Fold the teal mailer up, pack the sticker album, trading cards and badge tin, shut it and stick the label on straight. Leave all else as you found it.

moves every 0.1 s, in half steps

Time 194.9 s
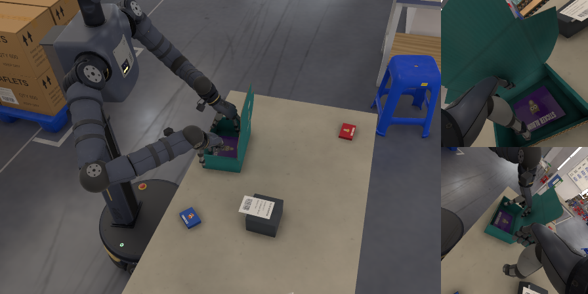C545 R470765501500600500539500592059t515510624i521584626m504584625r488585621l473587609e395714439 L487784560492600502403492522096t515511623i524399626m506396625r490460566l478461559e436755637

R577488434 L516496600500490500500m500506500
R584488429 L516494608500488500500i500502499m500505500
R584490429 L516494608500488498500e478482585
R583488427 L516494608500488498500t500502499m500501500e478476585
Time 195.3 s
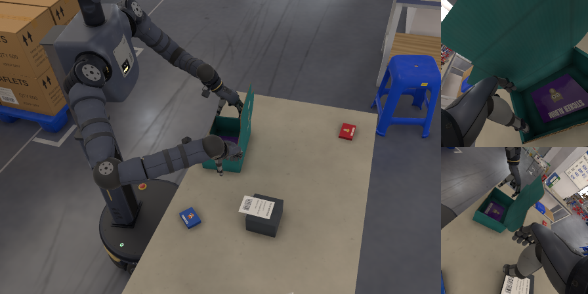C545 R487762487500600500539500592059t515510624i521584626m504584625r488585621l473587609e405716443 L491783583493600501401493514082t516502626i524406625m506405625r490460566l478461559e432752655

R562490443 L517492606500488498500t499500500i500502500m500502500e473472582
R529496472 L517492606500490498500t499499499i500499500m500501500
L514494608500490498500t500497500i500501500m500502500
L514494608500488500500t500493501i500504501m500504500r500500498l501500498
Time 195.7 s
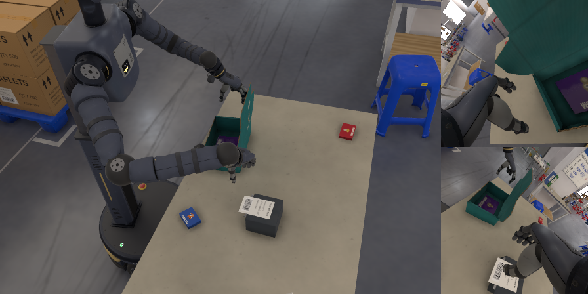C545 R496761479500600500539500592059t515510624i521584626m504584625r488585621l473587609e412715446 L494781606494600501400494506080t515502625i524406625m506407625r490460566l478461559e425746672

R498500502500502500500 L515492606500488500500t500499500i500499500m500499500r500500501l501500500
L517492606500488498500t500499499i500498500r500500501
L519494607500488498500m500498500r500500501
L517494606500490498500e472444559
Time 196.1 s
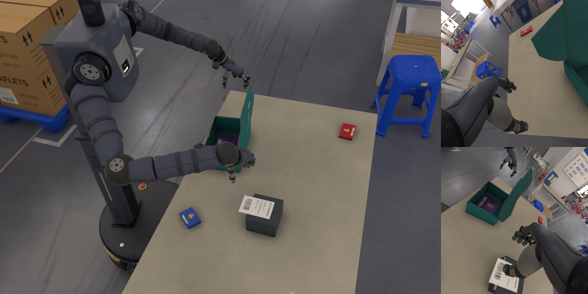C545 R496761479500600500540500592059t515510624i521584626m504584625r488585621l473587609e411715446 L498780629495600500400495496078t515500624i524406626m506406625r490460566l479461559e418736686

L516492608500490498500t500501500
L516492608500488498500
L517492606500488498500
L515494606500488498500
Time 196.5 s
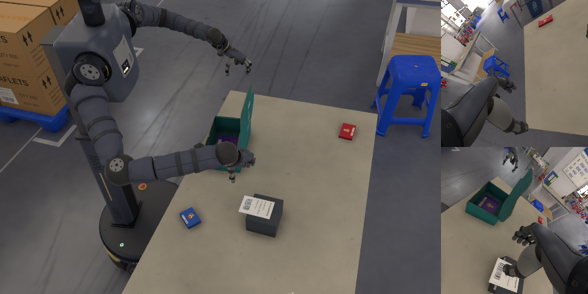C545 R496761479500600500540500592059t515510624i521584626m504584625r488585621l473587609e411715446 L502778652496600499401496488079t515501624i524406626m506406625r490460566l479461559e413724696

L517494606500488498500
L517492606500488498500
L517492606500490498500
L517494606500490498500
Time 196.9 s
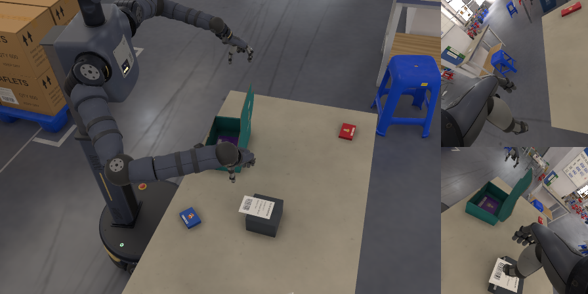C545 R496761479500600500540500592059t515510624i521584626m504584625r488585621l473587609e411715446 L505777676498600499402497480079t515501624i524406626m506406625r490460566l479461559e409713702

L517494606502488498500
L515492606502488498500
L515492606500488498500
L516492608500488498500
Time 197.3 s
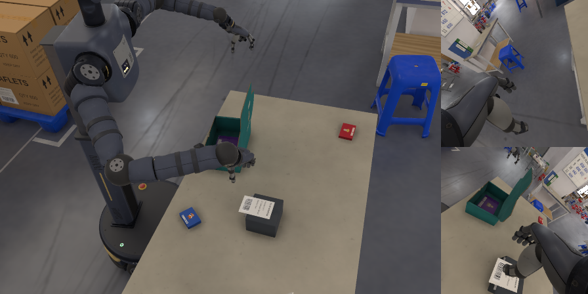C545 R496761479500600500540500592059t515510624i521584626m504584625r488585621l473587609e411715446 L509775699499600499404499472079t515501624i524406626m506406625r490460566l479461559e409706704

L517494606500488498500
L517494606500488498500
L517494606502488498500
L517492606502488498500
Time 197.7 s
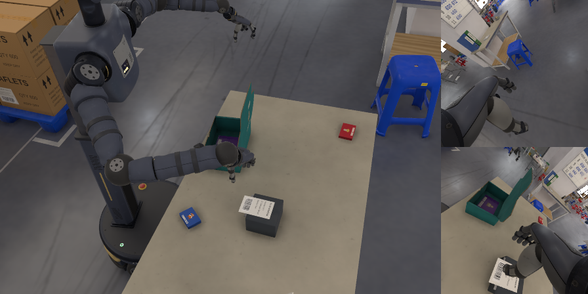C545 R496761479500600500540500592059t515510624i521584626m504584625r488585621l473587609e411715446 L513774722500600499407500463079t515501624i524406626m506406625r490460566l479461559e412709702

L512494581
L506498538502496500500
L500500508502498500500
hold
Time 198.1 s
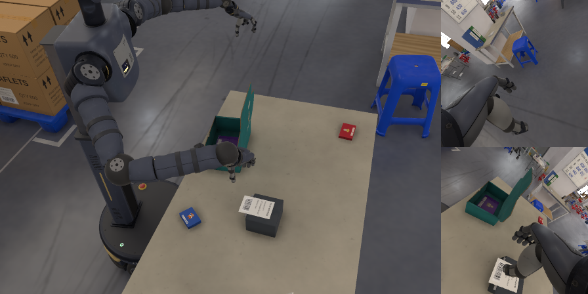C545 R496761479500600500540500592059t515510624i521584626m504584625r488585621l473587609e411715446 L515773733500600500408500460079t515501624i524406626m506406625r490460566l479461559e417712700

hold
hold
hold
R502498498
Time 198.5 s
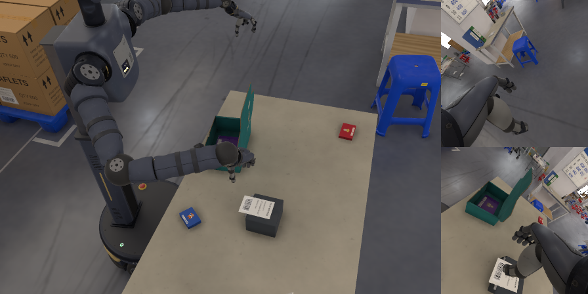C545 R496761479500600500540500592059t515510624i521584626m504584625r488585621l473587609e411715446 L515773733500600500409500460079t515501624i524406626m506406625r490460566l479461559e417712700

hold
hold
hold
B500500505
B500500518
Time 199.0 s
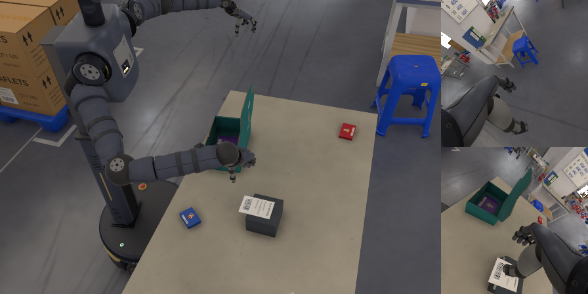C545 R496761479500600500540500592059t515510624i521584626m504584625r488585621l473587609e412715446 L514773733500600500409500460079t515501624i524406626m506406625r490460566l479461559e416712700

R500500502 L500500502 B500500537
R501500504 L497502503 B500500552
R501498506 L497502505 B500500560
B500500560
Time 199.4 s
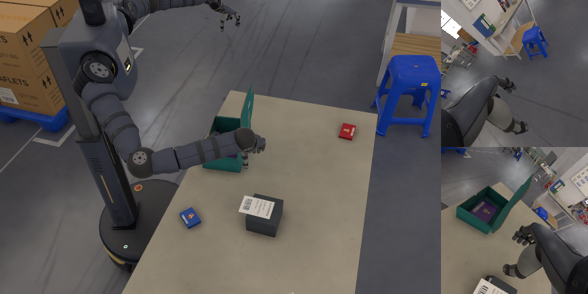C545 R508761498500600500526500597059t515510624i521584626m504584625r488585621l473587609e429716453 L490773752500600500415500447079t515501624i524406626m506406625r490460566l479461559e398712706

B500500552
B500500537
B500500518
L503498497 B506500504
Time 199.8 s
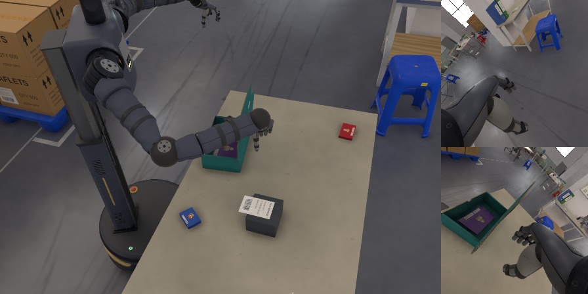C545 R516761516500600500514500599059t515510624i521584626m504584625r488585621l473587609e443715462 L468773766500600500422500437079t515501624i524406626m506406625r490460566l479461559e382712709

R499502494 L505498495 B519500499
L507502497 B535500499
B547500500
B553500500
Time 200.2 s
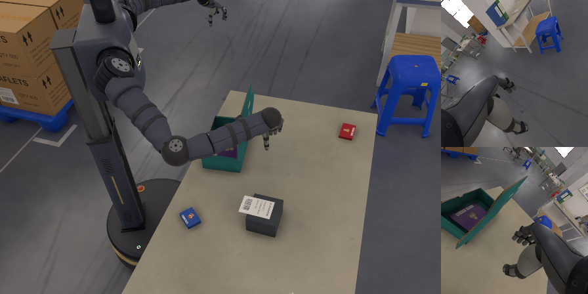C545 R524760515501600500515500599059t515510624i521584626m504584625r488585621l473587609e456715463 L478772766501600500422501438079t515501624i524406626m506406625r490460566l479461559e395712710

B552500500
R498498500 B544500500
B531500500
B515500500
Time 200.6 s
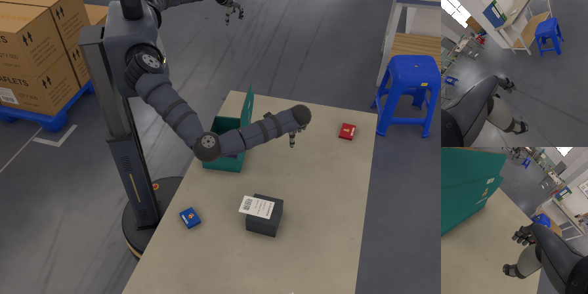C545 R549762518500600500515500599059t515510624i521584626m504584625r488585621l473587609e475715465 L502774769500600500422500438079t515501624i524406626m506406625r490460566l479461559e415712712

B503500497
B499500489
B499500479
B500500470
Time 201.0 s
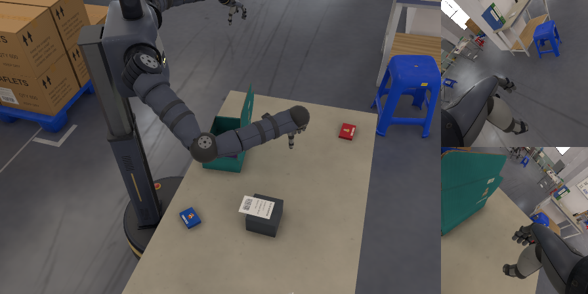C545 R547761516500600500517500599059t515510624i521584626m504584625r488585621l473587609e472715463 L505773767500600500421500439079t515501624i524406626m506406625r490460566l479461559e419712712

R505504497 L509500496 B500500462
B500500453
B500500446
R497498497 B500500440
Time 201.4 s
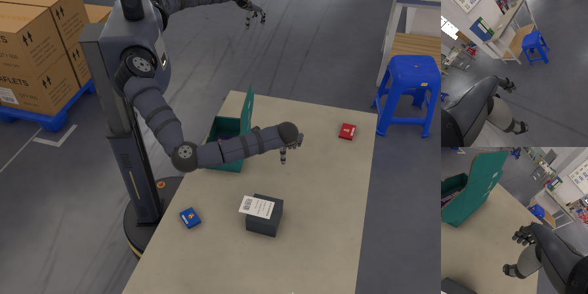C545 R537761495500600500531500595059t515510624i521584626m504584625r488585621l473587609e456715454 L532773749500600500413500451079t515501624i524406626m506406625r490460566l479461559e438712708

B500500434
L502500498 B500500429
R500502498 B500500425
R498500498 L500500498 B500500421
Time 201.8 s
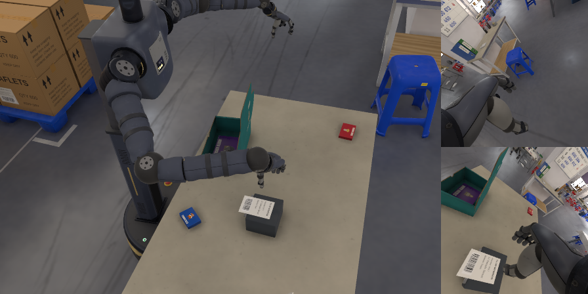C545 R517761468500600500550500587059t515510624i521584626m504584625r488585621l473587609e429715445 L566773718500600500404500471079t515501624i524406626m506406625r490460566l479461559e465713697

B500500419
B500500418
B500500418
B500500419
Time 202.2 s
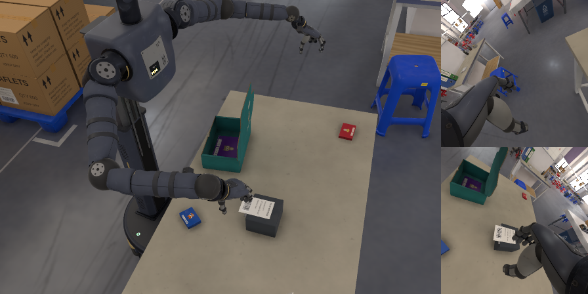C545 R486761443500600500570500572059t515510624i521584626m504584625r488585621l473587609e396715442 L595773673500600500400500495079t515501624i524406626m506406625r490460566l479461559e492713678

B500500421
B500500424
B500500427
B500500433
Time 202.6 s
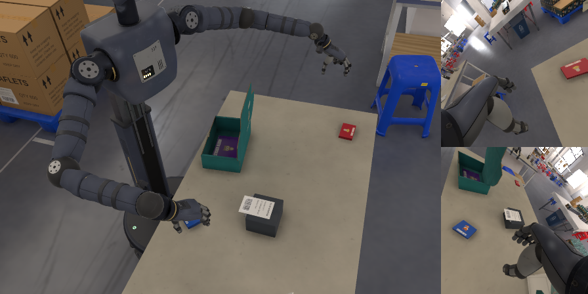C545 R453761427500600500584500554059t515510624i521584626m504584625r488585621l473587609e365715447 L612773626500600500402500518079t515501624i524406626m506406625r490460566l479461559e513713654

R500500502 B500500439
B500500446
L500500502 B500500452
R502498500 B500500460
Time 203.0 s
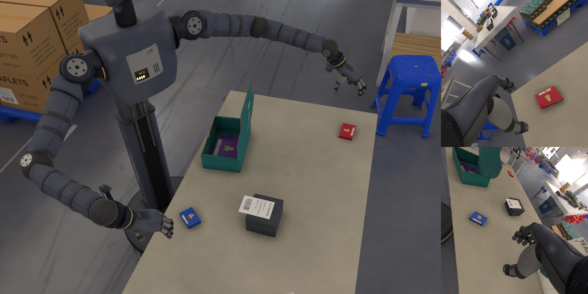C545 R427761420500600500592500539059t515510624i521584626m504584625r488585621l473587609e344715455 L618773589500600500406500534079t515501624i524406626m506406625r490460566l479461559e525713634

L499500504 B500500469
R502500500 B500500478
L502500502 B500500487
R503500503 L501500504
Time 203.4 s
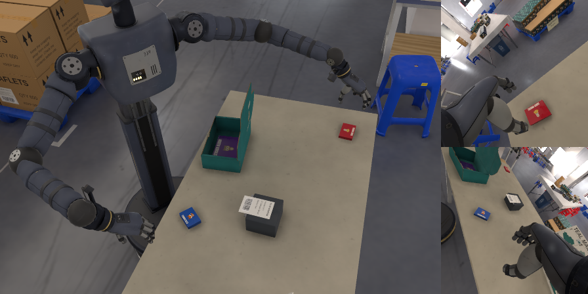C545 R416761418500600500595500532059t515510624i521584626m504584625r488585621l473587609e335715459 L618773574500600500409500541079t515501624i524406626m506406625r490460566l479461559e528712625

hold
hold
hold
hold
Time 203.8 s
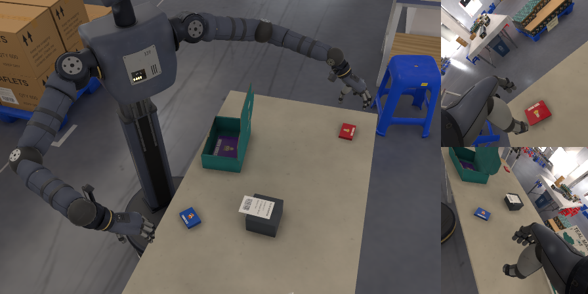C545 R416761419500600500595500532059t515510624i521584626m504584625r488585621l473587609e335716459 L618773574500600500409500541079t515501624i524406626m506406625r490460566l479461559e528712625

hold
R500506500 L500506500
R500520500e500518500 L500520500e500518500
R500536500e500536500 L500536500e500536500
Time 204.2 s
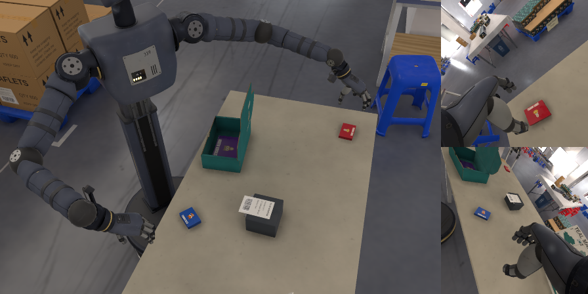C545 R416762419500600500595500532059t515510624i521584626m504584625r488585621l473587609e336717459 L618774574500600500409500541079t515501624i524406626m506406625r490460566l479461559e528714625

R500548500e500546500 L500548500e500546500
R500550500e500548502 L500550500e498548498
R500548500e500544502 L500546500e498546498
R500538500e500540500 L500538502e500540500
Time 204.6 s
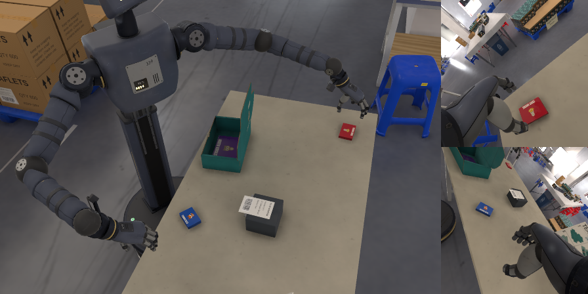C545 R416773419500600500595500532059t515510624i521584626m504584625r488585621l473587609e336727459 L618784574500600500409500541079t515501624i524406626m506406625r490460566l479461559e528724625

R500538502e500540500 L500538500e500538500
R500538502e500540500 L500538500e500538500
R500530500e498536498 L500530500e502534502
R500514500e498522498 L500514500e501520504
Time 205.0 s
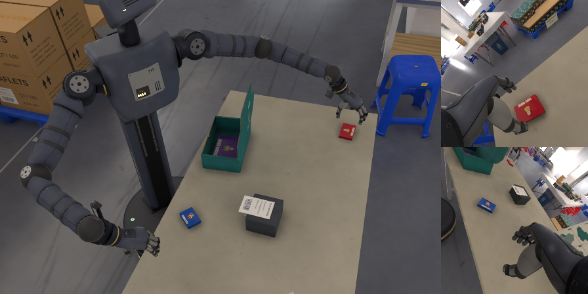C545 R416781419500600500595500532059t515510624i521584626m504584625r488585621l473587609e336735459 L618793574500600500409500541079t515501624i524406626m506406625r490460566l479461559e528732625

R498502500
hold
hold
hold
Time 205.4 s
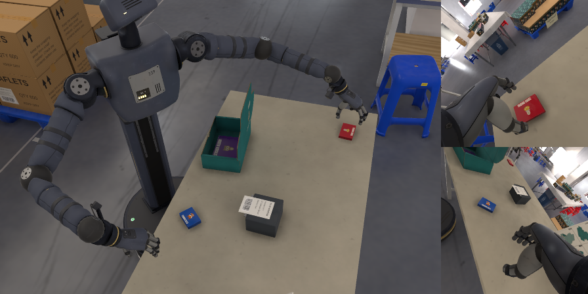C545 R416782419500600500595500532059t515510624i521584626m504584625r488585621l473587609e335736459 L618793574500600500409500541079t515501624i524406626m506406625r490460566l479461559e528733625

L500522500
L500540500
L500548500
L500544500
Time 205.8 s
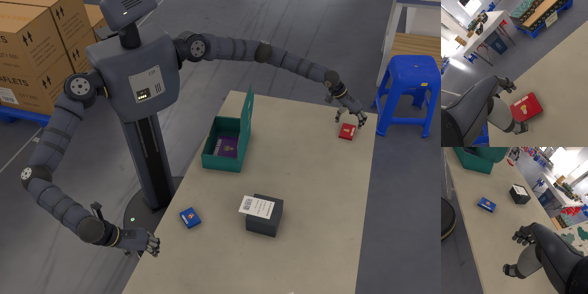C545 R416782419500600500595500532059t515510624i521584626m504584625r488585621l473587609e335736459 L618800574500600500409500541079t515501624i524406626m506406625r490460566l479461559e528737623

L500528500
hold
hold
R500500500
L500502500
